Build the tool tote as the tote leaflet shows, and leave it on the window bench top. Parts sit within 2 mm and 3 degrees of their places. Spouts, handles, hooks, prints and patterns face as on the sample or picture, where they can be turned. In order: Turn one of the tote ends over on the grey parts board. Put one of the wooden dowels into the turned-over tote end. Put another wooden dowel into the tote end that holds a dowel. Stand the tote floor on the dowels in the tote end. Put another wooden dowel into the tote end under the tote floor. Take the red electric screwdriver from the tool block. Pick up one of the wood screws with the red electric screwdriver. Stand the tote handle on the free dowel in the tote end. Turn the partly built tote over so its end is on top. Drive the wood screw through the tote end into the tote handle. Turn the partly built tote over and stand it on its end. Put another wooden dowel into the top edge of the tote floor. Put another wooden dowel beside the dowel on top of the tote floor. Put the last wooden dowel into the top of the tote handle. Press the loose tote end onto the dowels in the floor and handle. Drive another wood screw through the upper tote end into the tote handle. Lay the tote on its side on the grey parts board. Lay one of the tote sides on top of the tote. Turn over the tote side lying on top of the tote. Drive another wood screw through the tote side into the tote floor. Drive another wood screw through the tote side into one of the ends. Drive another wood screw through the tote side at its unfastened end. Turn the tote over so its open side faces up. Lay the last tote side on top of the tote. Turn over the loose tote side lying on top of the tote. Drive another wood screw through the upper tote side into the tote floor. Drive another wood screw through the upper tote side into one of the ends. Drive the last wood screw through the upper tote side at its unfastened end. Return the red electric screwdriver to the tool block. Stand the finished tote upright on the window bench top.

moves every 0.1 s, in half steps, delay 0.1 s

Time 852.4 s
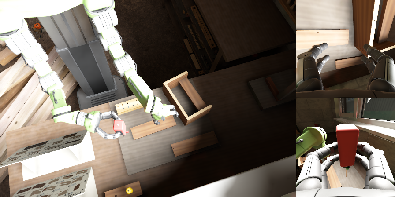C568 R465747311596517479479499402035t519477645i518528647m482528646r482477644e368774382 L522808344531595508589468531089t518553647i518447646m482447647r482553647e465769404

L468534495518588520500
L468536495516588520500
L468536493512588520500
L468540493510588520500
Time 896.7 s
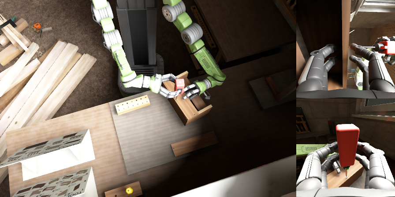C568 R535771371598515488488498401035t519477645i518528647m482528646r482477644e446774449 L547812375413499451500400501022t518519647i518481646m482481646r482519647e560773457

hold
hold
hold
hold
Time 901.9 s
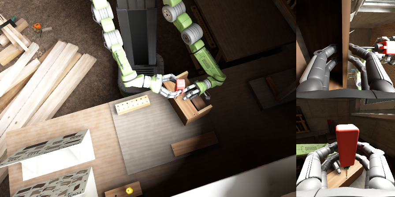C568 R536771371598517487487499401035t519477645i518528647m482528646r482477645e447774450 L547813375413499451500400501007t518510647i518488646m482488646r482510646e560773457

Lr500481491
hold
hold
hold
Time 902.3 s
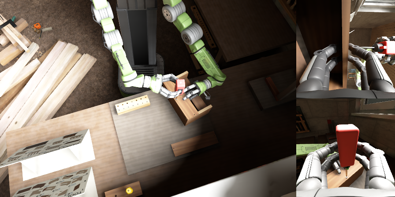C568 R536771371598517487487499401035t519477645i518528647m482528646r482477645e447774450 L547813375413499451500400501006t518510647i518488646m482488646r482510646e560773457

hold
Re500498498 Le500508500
L498500502500502498500
Le502510496
L498500502500502500500
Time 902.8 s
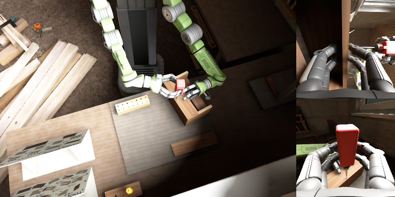C568 R536771371598517487487499401035t519477645i518528647m482528646r482477645e447773450 L547813375412500452500400501006t518510647i518488646m482488646r482510646e560774457

hold
hold
hold
hold
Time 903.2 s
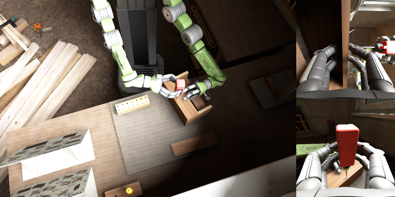C568 R536771371598517487487499401035t519477645i518528647m482528646r482477645e447773450 L547813375412500452500400501006t518510647i518488646m482488646r482510646e560774457

hold
hold
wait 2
Le498516500
L500500500500502500500
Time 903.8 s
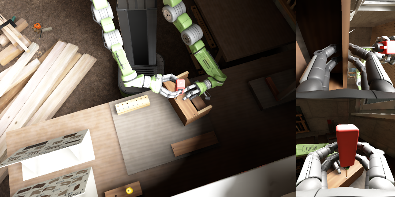C568 R536771371598517487487499401035t519477645i518528647m482528646r482477645e447773450 L547813375412500453500400501006t518510647i518488646m482488646r482510646e560774457

hold
L500500500500502500500
hold
L498500502500502500500
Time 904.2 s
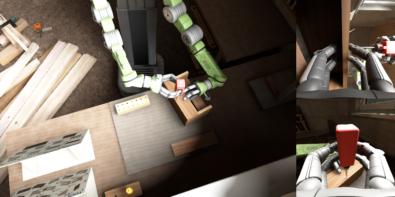C568 R536771371598517487487499401035t519477645i518528647m482528646r482477645e447773450 L547813374411499454500400501006t518510647i518488646m482488646r482510647e561775456

hold
hold
hold
hold
hold
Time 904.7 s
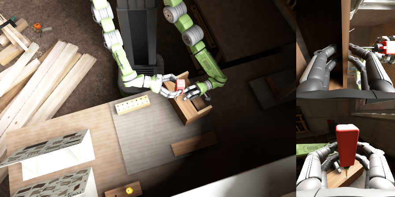C568 R536771371598517487487500401035t519477645i518528647m482528646r482477645e447773450 L547813374411499454500400501006t518510647i518488646m482488646r482510647e561775455

hold
Rr499549468
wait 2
Lt500493497i500509496m500510496r500490496
Lt500500499i500501500m500501500r500499500
Lt500501500i500499500m500499500r500501500
Lt500501500i500498500m500498500r500501500
Lt500501500i500498500m500498500r500501500
Lt500502500i500497500m500497500r500502500
Lt500507499i500494500m500494500r500506499
Lt500507499i500495500m500495500r500506499
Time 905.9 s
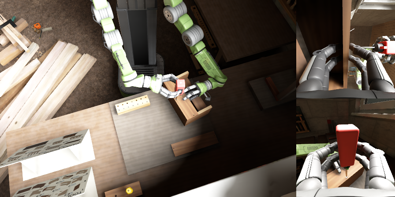C568 R536771371598517487487500401035t519477645i518528647m482528646r482477645e447773450 L547813374411499454500400501013t518514647i518485646m482486647r482514647e561775455

Lt500504499i500497500m500497500r500504499
Lt500501500r500502500
R496508502
R496528504
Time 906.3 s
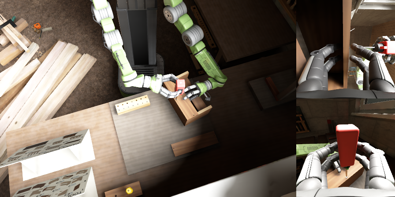C568 R536771371598517487487500401035t519477645i518528647m482528646r482477645e447773450 L547813374411499454500400501023t518520646i518481646m482481647r482519646e561775455

R494542504
R496550504
R498554500
R502554498
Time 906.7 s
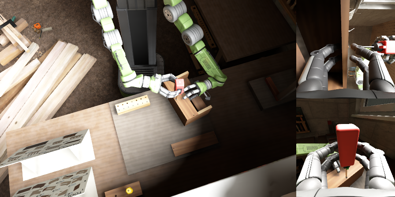C568 R535771371598514487487498401035t519477645i518528647m482528646r482477644e446774450 L547812375411499454500400502023t518519647i518481646m482481647r482519646e561774455

R502554498
hold
hold
hold
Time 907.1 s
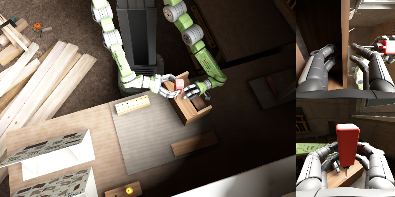C568 R535772371598514488488497401035t519477645i518528647m482528646r482477644e446774449 L547812375411499454500400502023t518519647i518481646m482481647r482519646e561774455

hold
hold
L502502494
hold
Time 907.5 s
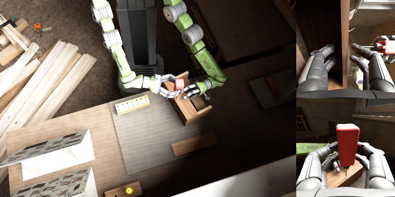C568 R535772371598514488488497401035t519477645i518528647m482528646r482477644e446774449 L547812375411499454500400502023t518519647i518481646m482481647r482519646e561775455

L502502494
hold
hold
hold
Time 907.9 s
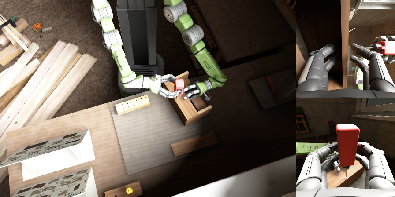C568 R535772371598514488488498401035t519477645i518528647m482528646r482477644e446774449 L547812375411499454500400502023t518519647i518481646m482481647r482519646e562774455

hold
hold
hold
hold
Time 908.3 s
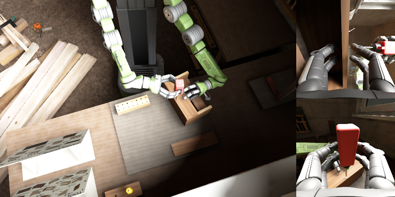C568 R535772371598514488488498401035t519477645i518528647m482528646r482477644e446774449 L547812375411499454500400501023t518519647i518481646m482481647r482519646e562774455

hold
hold
hold
hold
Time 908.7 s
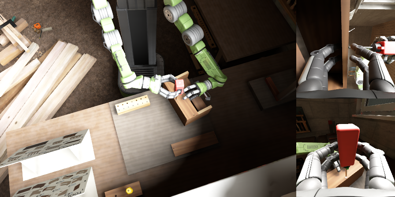C568 R535773371598514488488498401035t519477645i518528647m482528646r482477644e446774449 L547812375411499454500400501023t518519647i518481646m482481647r482519646e562774455

hold
hold
hold
Ri500445464r500548470
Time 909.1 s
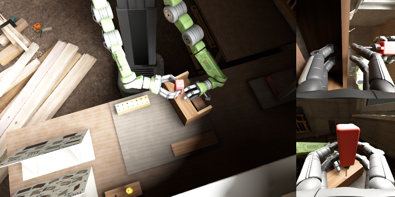C568 R535773371598514489489498401035t519477645i518528647m482529647r482478644e446774449 L547812374411499454500400501023t518519647i518481646m482481647r482519646e562774455

R500544502
R500546502
hold
R502548500
hold
R500550500
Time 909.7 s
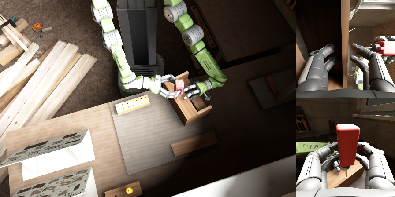C568 R535773371598514489489497401035t519477645i518528647m482528647r482477644e446774449 L547812375411499454500400502023t518519647i518481646m482481647r482519646e562774455

hold
hold
hold
R502542500 L504502500504500494500
R502530500 L508500506508500486500e488508524
